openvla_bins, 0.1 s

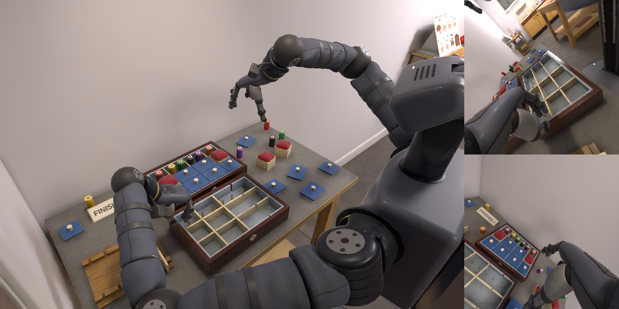R 45 -127 876, -1 80 60, -73 -42 55, 96, tips 15 -12 123, 23 106 124, 6 106 125, -10 40 66, -21 39 60. L -149 185 855, 0 79 62, -79 38 -48, 13, tips 15 -34 124, 24 -62 125, 7 -62 125, -10 -41 66, -21 -39 59. Base. Camera 776, 0 -80 -60

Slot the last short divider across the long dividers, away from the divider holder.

128 128 128 128 128 128 255 128 128 128 128 128 128 128 128 128 128 128 128 128 128 128 114 134 127 128 129 129 38 128 128 128 128 128 128 128 128 128 128 128 128 128 128 128 128 128 128
